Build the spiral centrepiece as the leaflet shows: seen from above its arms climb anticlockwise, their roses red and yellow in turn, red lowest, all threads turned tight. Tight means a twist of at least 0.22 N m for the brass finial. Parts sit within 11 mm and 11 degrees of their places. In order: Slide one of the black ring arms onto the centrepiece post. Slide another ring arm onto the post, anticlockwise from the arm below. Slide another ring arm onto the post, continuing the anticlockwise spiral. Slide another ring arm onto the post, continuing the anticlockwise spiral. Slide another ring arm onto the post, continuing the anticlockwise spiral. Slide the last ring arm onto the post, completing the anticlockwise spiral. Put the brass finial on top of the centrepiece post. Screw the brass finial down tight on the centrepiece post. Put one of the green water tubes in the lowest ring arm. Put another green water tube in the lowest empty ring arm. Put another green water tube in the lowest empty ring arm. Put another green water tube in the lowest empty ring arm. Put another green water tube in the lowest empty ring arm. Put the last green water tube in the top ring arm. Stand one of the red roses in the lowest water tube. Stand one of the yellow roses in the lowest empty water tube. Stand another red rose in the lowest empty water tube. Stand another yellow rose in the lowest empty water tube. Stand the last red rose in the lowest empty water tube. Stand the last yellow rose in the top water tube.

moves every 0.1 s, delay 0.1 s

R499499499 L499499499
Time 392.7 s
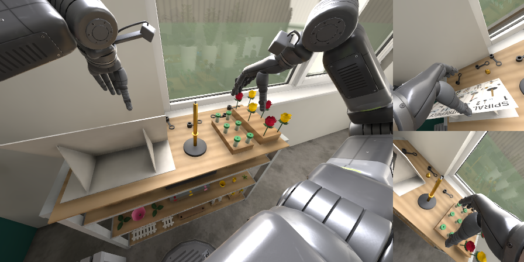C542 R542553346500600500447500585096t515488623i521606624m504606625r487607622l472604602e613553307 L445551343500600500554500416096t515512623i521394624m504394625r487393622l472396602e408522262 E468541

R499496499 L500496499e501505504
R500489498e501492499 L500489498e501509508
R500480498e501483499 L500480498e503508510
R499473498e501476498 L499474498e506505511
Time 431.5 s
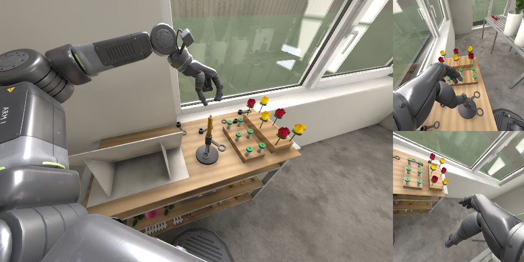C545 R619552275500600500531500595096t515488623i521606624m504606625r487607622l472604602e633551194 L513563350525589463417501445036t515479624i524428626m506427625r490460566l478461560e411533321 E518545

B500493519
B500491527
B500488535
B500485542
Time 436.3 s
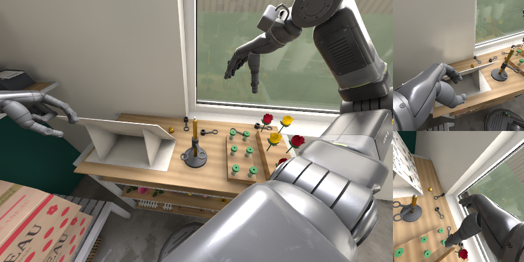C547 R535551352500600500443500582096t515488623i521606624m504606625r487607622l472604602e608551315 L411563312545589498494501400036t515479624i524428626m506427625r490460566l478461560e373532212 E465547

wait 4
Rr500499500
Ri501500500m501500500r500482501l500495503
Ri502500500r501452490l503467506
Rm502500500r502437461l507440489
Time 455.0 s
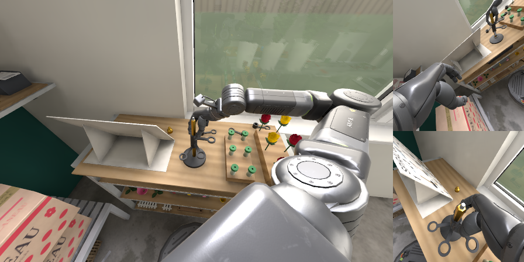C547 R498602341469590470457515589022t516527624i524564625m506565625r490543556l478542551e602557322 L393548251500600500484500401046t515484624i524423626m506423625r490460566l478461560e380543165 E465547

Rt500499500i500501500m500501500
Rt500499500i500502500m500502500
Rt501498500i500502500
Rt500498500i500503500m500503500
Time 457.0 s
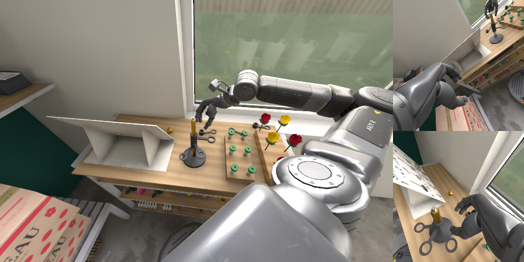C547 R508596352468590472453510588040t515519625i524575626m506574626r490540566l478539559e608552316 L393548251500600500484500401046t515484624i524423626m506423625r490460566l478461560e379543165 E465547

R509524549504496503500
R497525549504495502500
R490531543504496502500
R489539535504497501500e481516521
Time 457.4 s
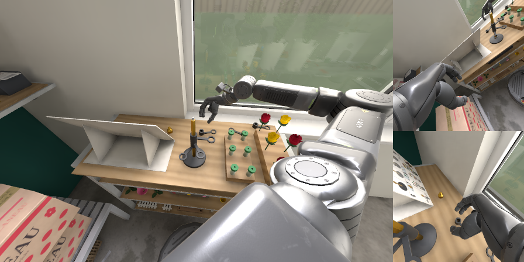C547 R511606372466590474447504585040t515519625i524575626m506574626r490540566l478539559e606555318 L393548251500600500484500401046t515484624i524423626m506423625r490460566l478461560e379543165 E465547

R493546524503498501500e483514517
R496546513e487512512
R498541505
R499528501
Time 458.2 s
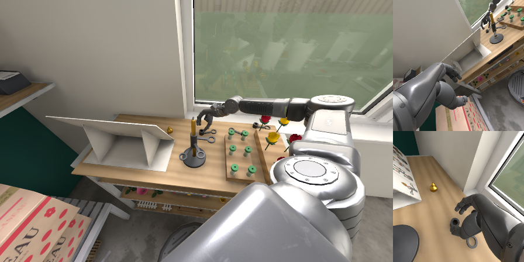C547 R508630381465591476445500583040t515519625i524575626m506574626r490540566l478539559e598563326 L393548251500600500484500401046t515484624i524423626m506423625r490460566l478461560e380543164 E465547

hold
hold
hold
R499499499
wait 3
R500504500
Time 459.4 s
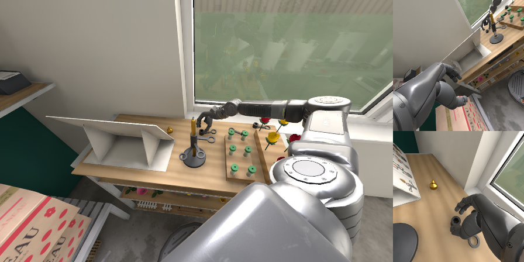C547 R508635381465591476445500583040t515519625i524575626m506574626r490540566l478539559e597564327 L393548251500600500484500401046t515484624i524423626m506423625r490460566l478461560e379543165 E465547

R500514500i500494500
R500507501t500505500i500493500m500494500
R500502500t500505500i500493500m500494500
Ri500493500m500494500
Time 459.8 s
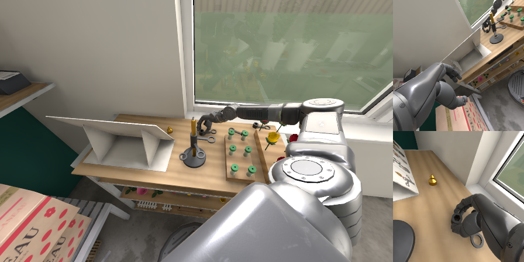C547 R508640381465591476445500583026t515526625i524567626m506567626r490540566l478539559e595567327 L393548251500600500484500401046t515484624i524423626m506423625r490460566l478461560e380543164 E465547

Rt500500499i500493499m500499499
Rt500506498i499497499m500497498
Rt501515496i499495498m500494497r500500497l501500498
Rt502523494i498493497m499491497
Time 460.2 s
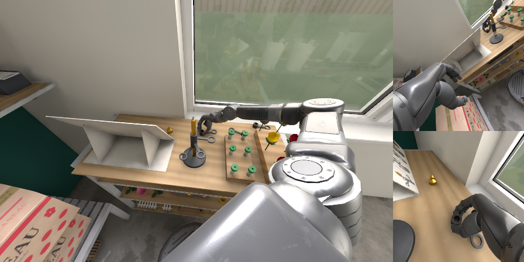C547 R508640381465591477445500583024t515525624i524563626m506565625r490540566l478539559e595567328 L393548251500600500484500401046t515484624i524423626m506423625r490460566l478461560e380543164 E465547

Rt503523494i498491497m499490497r500500497l501500497
Rt502521494i498490497m499490496r500500497
Rl501500498
Rr500500497l500500498
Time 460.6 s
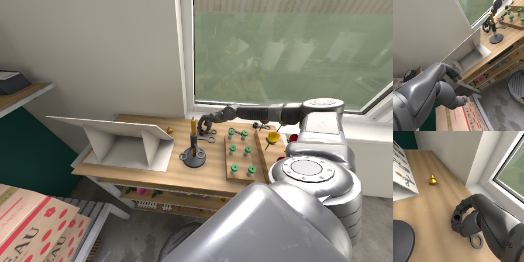C547 R508640381465591477445500583022t515528624i524564626m506565625r490540562l479540556e595567327 L393548251500600500484500401046t515484624i524423626m506423625r490460566l478461560e380543164 E465547

R500498500r500500497l500500498
R500492500
R500483500r500501497l500501498
R499468499500499500500
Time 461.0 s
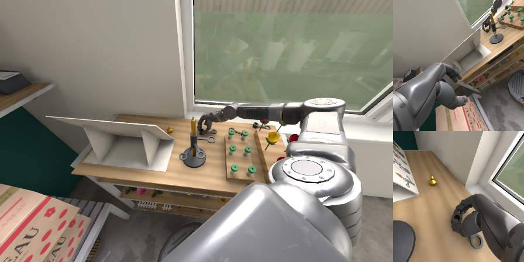C547 R508638381465591477445500583022t515528624i524563626m506565625r490540559l479540554e596566327 L393548251500600500484500401046t515484624i524423626m506423625r490460566l478461560e380543164 E465547

R499456497
R498446495500497500500r500501499l500501498
R497443491500495500500
R496443487500493500500
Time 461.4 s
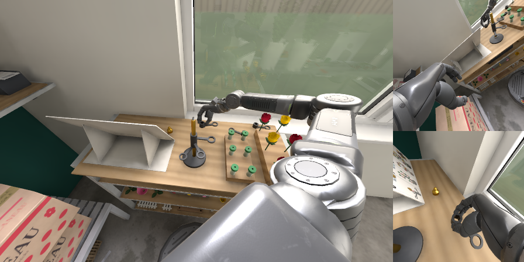C547 R508620379465591476443500582022t515528624i524563626m506565625r490541557l478541552e599561325 L393548251500600500484500401046t515484624i524423626m506423625r490460566l478461560e379543164 E465547

R495444484500491500500r500501499
R493446479500489500500
R492449475499486500500
R491452470499483500500
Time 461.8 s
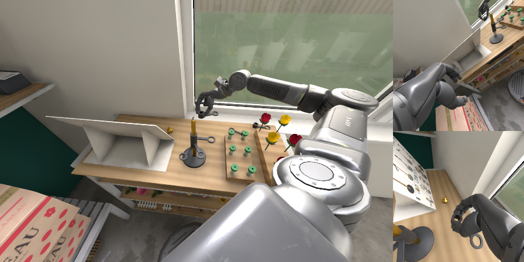C547 R506598372469591472432500574022t515528624i524563626m506565625r490542556l478541551e601557323 L393548251500600500484500401046t515484624i524423626m506423625r490460566l478461560e379543165 E465547

R489456467500481500500
R489461464500481500500
R488464463499480500500e493495509
R488467462499480500500
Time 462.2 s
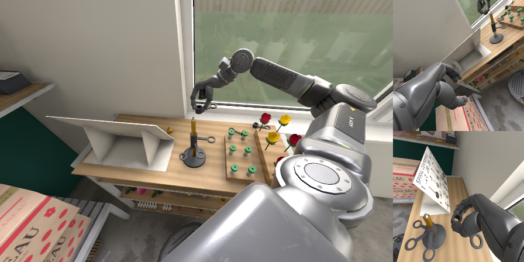C547 R502580358477591465416500554022t515528624i524563626m506565625r490542556l478541551e600556325 L393548251500600500484500401046t515484624i524423626m506423625r490460566l478461560e379543165 E465547

R489471464500480500500
R490479469500483500500
R492486476499486500500
R495496485499492500500
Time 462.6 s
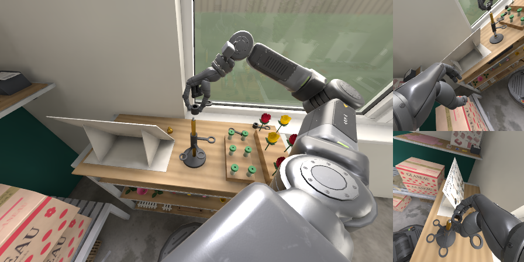C547 R498570344487591460405500530022t515528624i524563626m506565625r490542556l478541551e596555329 L393548251500600500484500401046t515484624i524423626m506423625r490460566l478461560e380543165 E465547

R498504492499496500500
hold
R500503500t501520494r499501499
R500500500500500500500
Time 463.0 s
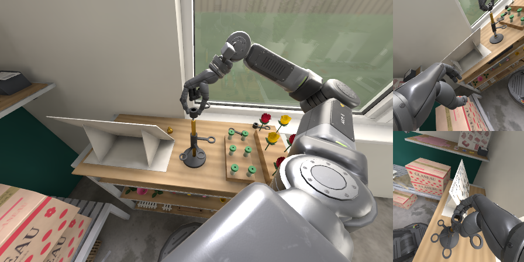C547 R498571340490591459403500525022t515528624i524563626m506565625r490542556l478541551e594555330 L393548251500600500484500401046t515484624i524423626m506423625r490460566l478461560e380543164 E465547

hold
hold
R499503501501500500500
R499507501501499500500
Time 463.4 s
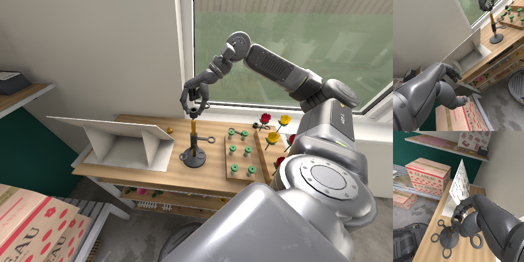C547 R498571340490591459403500525022t515528624i524563626m506565625r490543556l478541551e594555330 L393548251500600500484500401046t515484624i524423626m506423625r490460566l478461560e380543164 E465547

R499510500502499500500
R500511500
R500510500
R500510500
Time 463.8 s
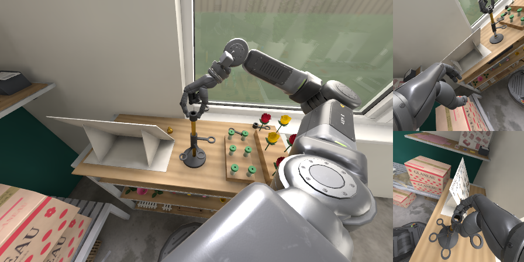C547 R497576340490591461403500524022t515528624i524563626m506565625r490543556l478541551e595556329 L393548251500600500484500401046t515484624i524423626m506423625r490460566l478461560e380543164 E465547

R500511500
R500515500
R500522500
R500528500
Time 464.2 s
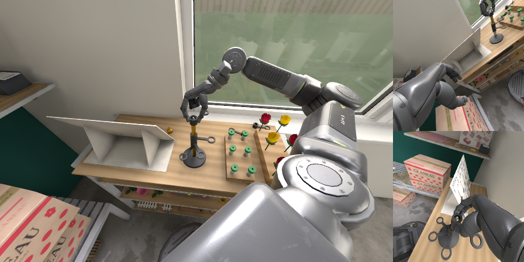C547 R497581340490591461403499524022t515528624i524563626m506565625r490543556l478541551e596556328 L393548251500600500484500401046t515484624i524423626m506423625r490460566l478461560e380543164 E465547

R500531500
R500529500
R500522500
R500514500
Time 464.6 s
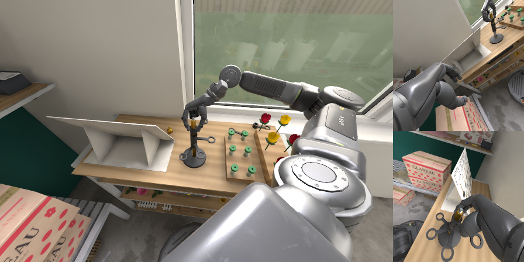C547 R497594340490591461403500524022t515528624i524563626m506565625r490543556l478541551e597558327 L393548251500600500484500401046t515484624i524423626m506423625r490460566l478461560e380543164 E465547

R500506500
hold
hold
Rt500515496i499492498m500493498
Rt500505499i500497499m500498499
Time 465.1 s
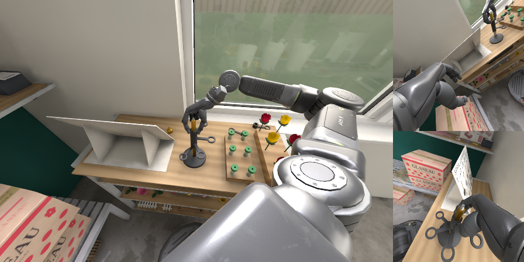C547 R497596340490591461403499524022t515528624i524563626m506565625r490543556l478541551e598559327 L393548251500600500484500401046t515484624i524423626m506423625r490460566l478461560e380543164 E465547

Rt500499500i500501500m500501500
Rt500499500m500501500
Rt500498500i500502500m500502500
Rt500498500i500502500m500502500
Rt501495500i500507500m500505500r500499501l500499501
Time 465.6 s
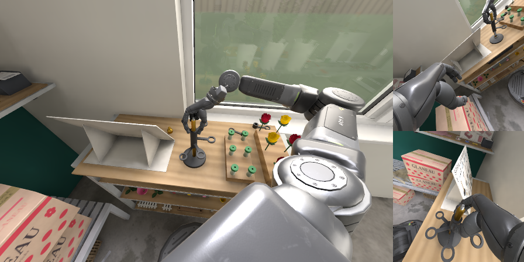C547 R497596340490591461403500524026t514525624i524565626m506567626r490543556l478541551e598559327 L393548251500600500484500401046t515484624i524423626m506423625r490460566l478461560e380543164 E465547

Rt501495500i500507500m500505500r500499502
Rt501497500r500498506l500499504
Rt500499500r500499504l501499504
Rr501497505l501499506
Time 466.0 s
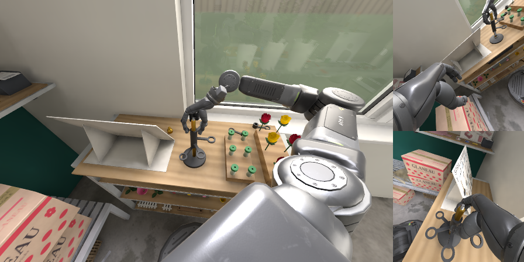C547 R497596340490591461403500524037t515521624i524572626m506572626r490542558l478540552e598559327 L393548251500600500484500401046t515484624i524423626m506423625r490460566l478461560e380543164 E465547

Rr501498504
R500498500l500500503
R500492500r500500502l500500502
R500485501
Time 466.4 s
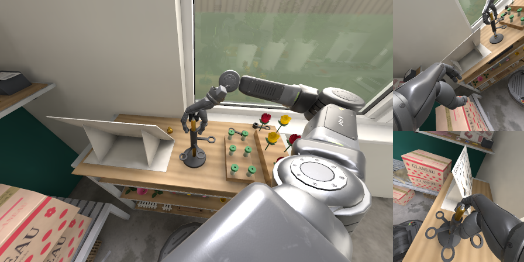C547 R497596340490591461403500524037t515520624i524573626m506573626r491539564l478539558e598559327 L393548251500600500484500401046t515484624i524423626m506423625r490460566l478461560e380543164 E465547

R500479502r499501502
R502478504t500499500i500502500m501502500
R508485513501503498500
R516495524501506496500
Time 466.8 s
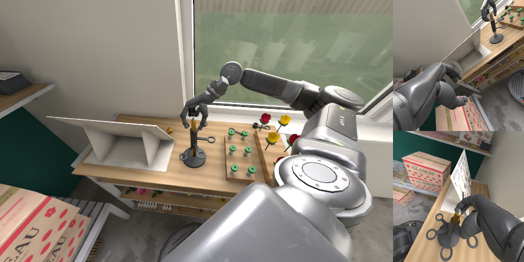C547 R498589341490592461403500524038t515520624i524573626m506573626r490540566l478539559e597558327 L393548251500600500484500401046t515484624i524423626m506423625r490460566l478461560e380543164 E465547

R523506536501509495500
R528513542501510494500
R531517544502511494500
R534518543503511493500
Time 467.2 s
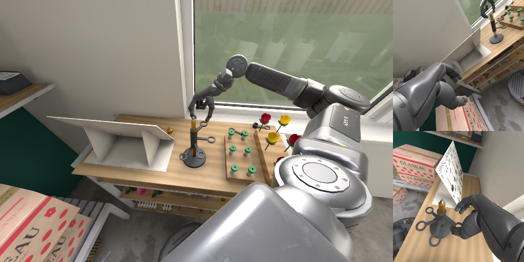C547 R506590354492593463406505534040t515520624i524575626m507575626r490540566l478539559e599557326 L393548251500600500484500401046t515484624i524423626m506423625r490460566l478461560e380543165 E465547

R536519541502512493500
R537518539502512493500
R540518536502512493500
R542518533503512492500
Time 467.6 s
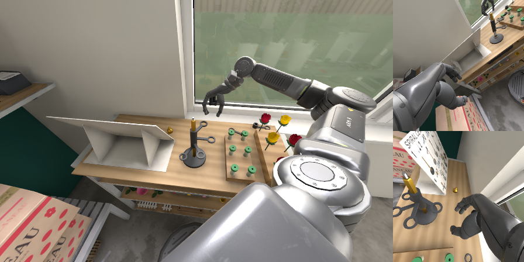C547 R521598371495594467414513550040t515520624i524575626m507575626r490540566l478539559e601557324 L393548251500600500484500401046t515484624i524423626m506423625r490460566l478461560e380543164 E465547

R544519530503512492500
R545519528502512493500
R548519525502512493500
R550519521502512492500
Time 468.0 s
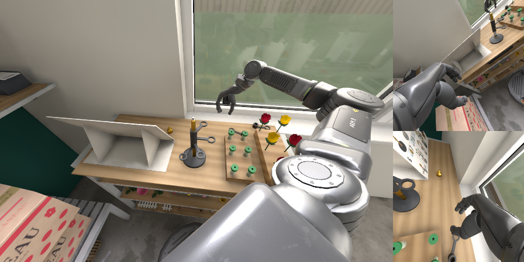C547 R539606384499595470425519564040t515520624i524575626m507575626r490540566l478539559e603556322 L393548251500600500484500401046t515484624i524423626m506423625r490460566l478461560e379543164 E465547

R550518517503512492500
R551518515503512493500
R552517511502511493500
R553518508502511493500
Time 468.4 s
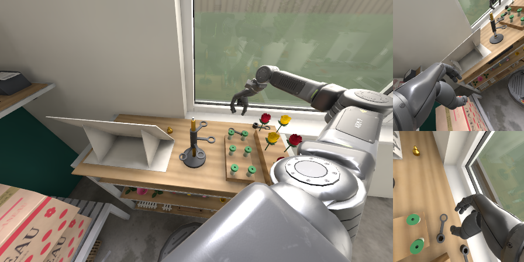C547 R560614392504596473440524576040t515520624i524575626m507575626r490540566l478539559e606555318 L393548251500600500484500401046t515484624i524423626m506423625r490460566l478461560e379543164 E465547

R552518506502511493500
R551518505502511493500
R543519503502509494500
R533520502502507496500
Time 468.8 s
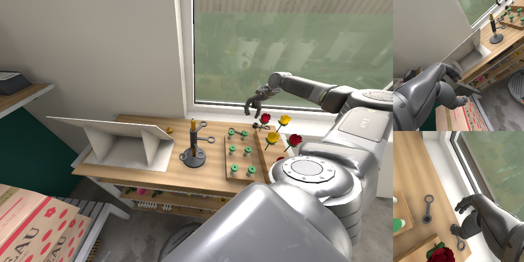C547 R582622395509596474455527585040t515520624i524575626m507575626r490540566l478539559e608553315 L393548251500600500484500401046t515484624i524423626m506423625r490460566l478461560e379543164 E465547

R517519501
R506516501500501499500
R499509500500500499500
hold
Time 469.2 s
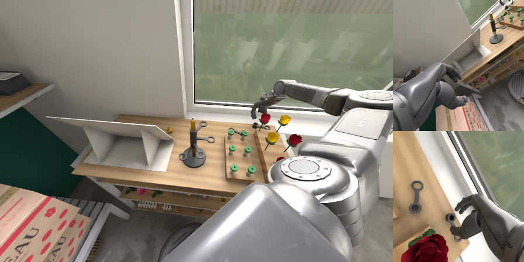C547 R591630396510596475461527588040t515520624i524575626m507575626r490540566l478539559e608553315 L393548251500600500484500401046t515484624i524423626m506423625r490460566l478461560e379543164 E465547

hold
hold
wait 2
R498499500
hold
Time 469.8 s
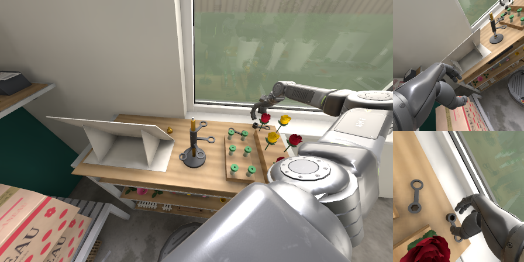C547 R591630396511596475461527588040t515520624i524575626m507575626r490540566l478539559e608553315 L393548251500600500484500401046t515484624i524423626m506423625r490460566l478461560e379543164 E465547

hold
hold
R499504500
R499510500
R499517500
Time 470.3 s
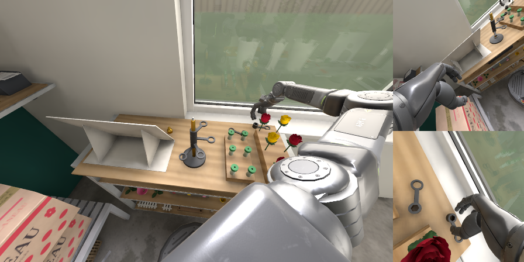C547 R591631396511596475461527588040t515520624i524575626m507575626r490540566l478539559e608553315 L393548251500600500484500401046t515484624i524423626m506423625r490460566l478461560e379543164 E465547

R499520500t500503500i500496500m500496500
R499518499t500506500i500494500m500494500
R499513500i500494500
R499507500t500505500i500493500m500494500
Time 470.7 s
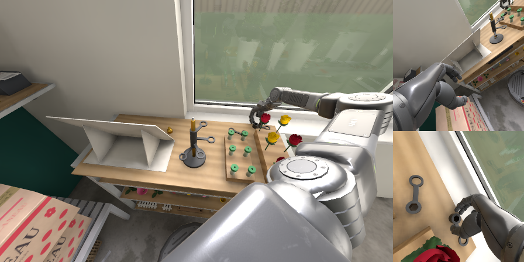C547 R591638396511596475461527588035t515522625i524572626m507572626r490540566l478539559e607556317 L393548251500600500484500401046t515484624i524423626m506423625r490460566l478461560e379543164 E465547

Rt500504500i500493500m500494500
Rt500504500i500493500m500494500
Rt500504499i499497499m500498499
Rt501513497i499495498m499496498r500501498l501500499
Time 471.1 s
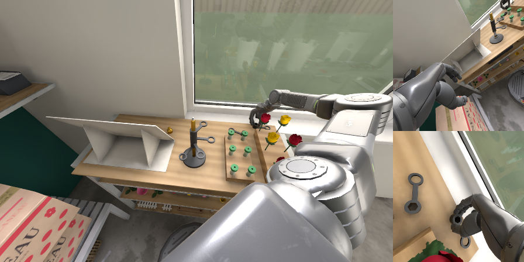C547 R591640396511596475461527588026t515525625i524565626m507566626r490540566l478539559e607556317 L393548251500600500484500401046t515484624i524423626m506423625r490460566l478461560e379543164 E465547

Rt502520494i498492497m499493496r500500497l501500497
Rt502522493i499490496m499491496
Ri498488497m500490496r500500497
Rr500500497l501501498
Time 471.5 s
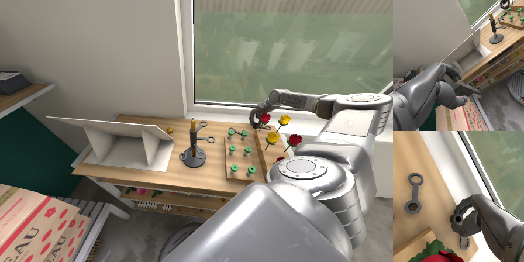C547 R591640396511596475461527588021t515528624i524564625m506566625r490540563l479539557e607556317 L393548251500600500484500401046t515484624i524423626m506423625r490460566l478461560e379543164 E465547

Ri498491497m500489496l501501498
Rr500500497l500500498
R500498500t501512497i499494498m500492497l500500498
R499492500r500501497l500500498
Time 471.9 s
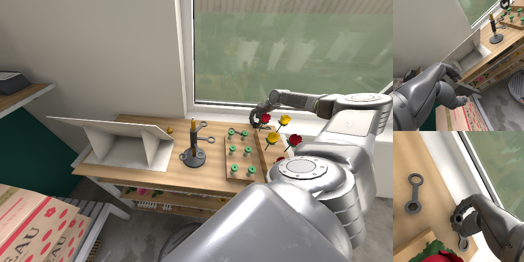C547 R591640396511596475461527588021t515529624i524563625m506565625r490540561l479540555e607556317 L393548251500600500484500401046t515484624i524423626m506423625r490460566l478461560e379543164 E465547

R497484500l500501498
R489472499500499500500t500513497r500501498l500501498
R479462498500497500500
R467458498500495500500
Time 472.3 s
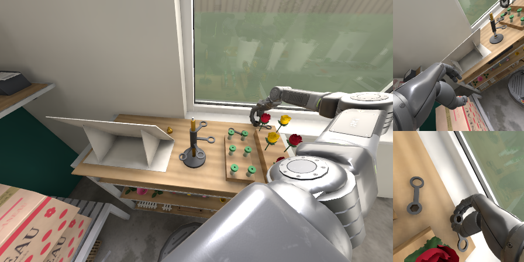C547 R589635395511596475461527588021t515528624i524563625m506565625r490541558l478541552e608554316 L393548251500600500484500401046t515484624i524423626m506423625r490460566l478461560e379543164 E465547

R458460497500494500500r500501499l500501499
R452463497499493500500t501515496i499493498
R450467497499493500500t501517495i499492498m499490497
R449470497500492500500t501519494m499489496r500502499
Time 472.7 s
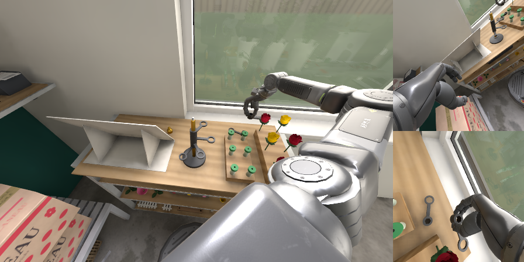C547 R574619395513596476454527585021t515528624i524563625m506565625r490542556l478542551e608553315 L393548251500600500484500401046t515484624i524423626m506423625r490460566l478461560e379543165 E465547

R448471496500492500500
R449471493500490500500
R450471490500487500500
R453471487500484500500
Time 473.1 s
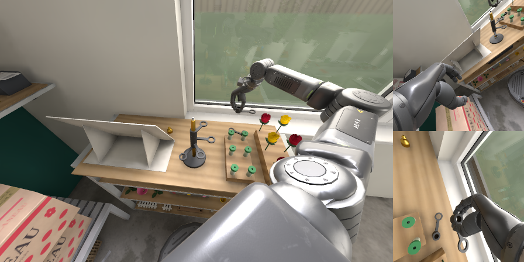C547 R554607393516596478444527578019t515529624i524562625m506566626r490543556l478542551e604556321 L393548251500600500484500401046t515484624i524423626m506423625r490460566l478461560e379543164 E465547

R456472485499482500500
R460473483499481500500
R465476482500480500500e486499513
R470478481500480500500e488498510
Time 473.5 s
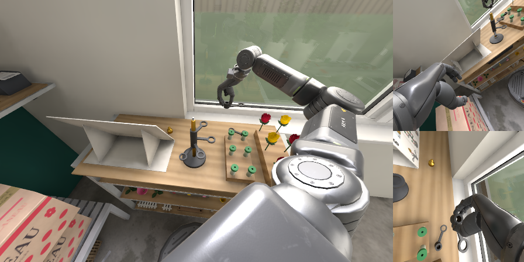C547 R536595387521596482427528562019t515529624i524562625m506566626r490543556l478542551e597559327 L393548251500600500484500401046t515484624i524423626m506423625r490460566l478461560e380543164 E465547

R474479480500480500500
R476481479499480500500
R478483480499480500500
R480483480500480500500
